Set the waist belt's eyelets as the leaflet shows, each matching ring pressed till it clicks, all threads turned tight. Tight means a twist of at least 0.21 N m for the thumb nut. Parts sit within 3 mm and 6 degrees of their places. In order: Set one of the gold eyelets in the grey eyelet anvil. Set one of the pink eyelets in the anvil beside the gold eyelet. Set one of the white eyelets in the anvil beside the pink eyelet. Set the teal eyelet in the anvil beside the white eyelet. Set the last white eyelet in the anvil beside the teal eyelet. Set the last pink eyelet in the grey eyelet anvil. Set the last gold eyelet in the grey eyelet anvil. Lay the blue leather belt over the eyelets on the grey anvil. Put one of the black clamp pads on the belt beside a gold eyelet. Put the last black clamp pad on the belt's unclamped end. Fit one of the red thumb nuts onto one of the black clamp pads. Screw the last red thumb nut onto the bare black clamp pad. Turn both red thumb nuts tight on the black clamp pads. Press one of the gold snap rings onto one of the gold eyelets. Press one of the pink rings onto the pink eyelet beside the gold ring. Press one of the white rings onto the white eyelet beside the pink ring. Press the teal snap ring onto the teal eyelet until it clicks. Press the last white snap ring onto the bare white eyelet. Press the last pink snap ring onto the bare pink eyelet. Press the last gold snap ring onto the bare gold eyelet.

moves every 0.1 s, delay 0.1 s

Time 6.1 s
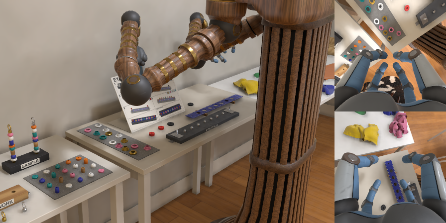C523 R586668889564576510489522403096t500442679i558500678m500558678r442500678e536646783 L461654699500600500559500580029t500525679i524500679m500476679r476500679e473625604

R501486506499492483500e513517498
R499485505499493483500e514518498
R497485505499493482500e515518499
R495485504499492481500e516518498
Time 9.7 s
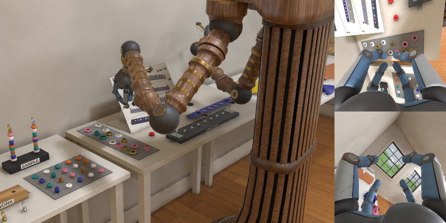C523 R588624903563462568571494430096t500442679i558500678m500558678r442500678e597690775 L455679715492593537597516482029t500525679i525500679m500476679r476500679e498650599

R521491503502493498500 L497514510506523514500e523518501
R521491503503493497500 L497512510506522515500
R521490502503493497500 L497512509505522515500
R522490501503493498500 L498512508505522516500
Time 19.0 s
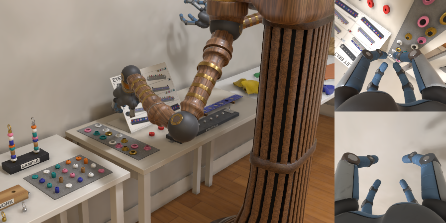C523 R530601891427473563436560451096t500442679i558500678m500558678r442500678e680588863 L451691725485578561542561433029t500525679i525500679m500476679r476500679e513655593

R504498503497499498500e501481499
R503498503496499498500e498479500
R503499503496499499500e498481500
R502498503496499499500
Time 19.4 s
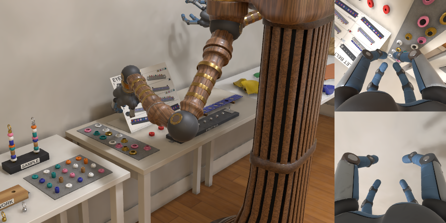C523 R532601893425477562439560448096t500442679i558500678m500558678r442500678e681578862 L451691725485578561542561433029t500525679i525500679m500476679r476500679e513654593

R501497503495499499500e498484499
R501497503495500500500e496481501
R501498502495500500500e497486500
R500498502496500500500e496488501
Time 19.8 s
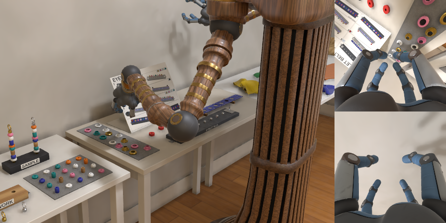C523 R533600895424482563440556443096t500442679i558500678m500558678r442500678e681571862 L451691725485578561542561432029t500525679i525500679m500476679r476500679e513654593

R500497501496500500500e498489500
R501498501497499500500e499490499
R501499501497499500500e499491499
R501497500497500500500e498490500
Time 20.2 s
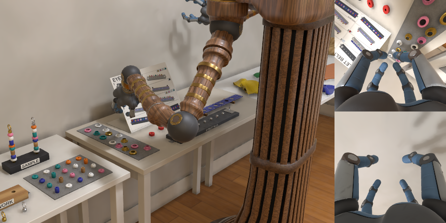C523 R532600896424486563440552439096t500442679i558500678m500558678r442500678e680566861 L451691725485578561542561433029t500525679i525500679m500476679r476500679e512655593

R501498500e496492501
R501499500499500500500e496495501
R501499500499500500500e499497500
R501499499e500498500
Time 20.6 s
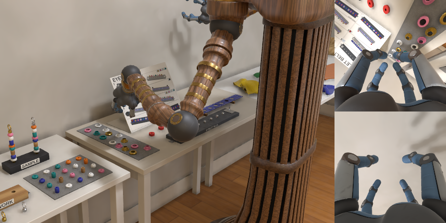C523 R533600896424488564440550438096t500442679i558500678m500558678r442500678e680563861 L451691725485578561542561433029t500525679i525500679m500476679r476500679e513654593

Re499499501
R501499499500500500500
hold
hold
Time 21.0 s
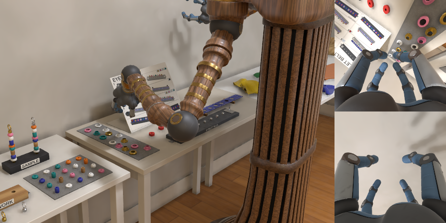C523 R533600896424489564440550437096t500442679i558500678m500558678r442500678e680562861 L451691725485578561542561432029t500525679i525500679m500476679r476500679e513654593

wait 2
R500498498
R500498497
hold
R500499498
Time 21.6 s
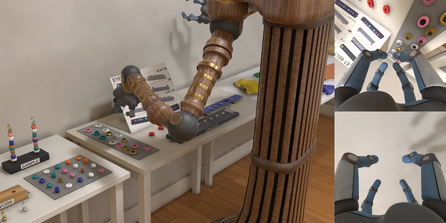C523 R532600896424489564440550437096t500442679i558500678m500558678r442500678e680562861 L451691725485578561542561433029t500525679i525500679m500476679r476500679e513655593

hold
hold
R499509500498500497500 L499501494500499501500
R498521501495499493500 L498502488499498503500
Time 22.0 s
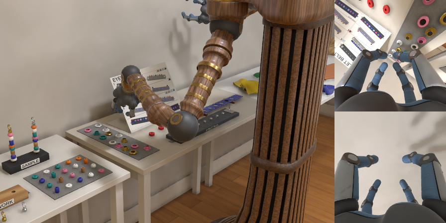C523 R532600896424490564441550437096t500442679i558500678m500558678r442500678e679562861 L451691724485578561542561433029t500525679i525500679m500476679r476500679e513655593

R496533501493499490500 L496503481498498504500
R496541501492499487500e483486505 L494503476498498505500
R497545500491499486500e480481505 L493503474498497506500e523504493
R499545498490498486500e479481504 L494504473497497506500e528512499
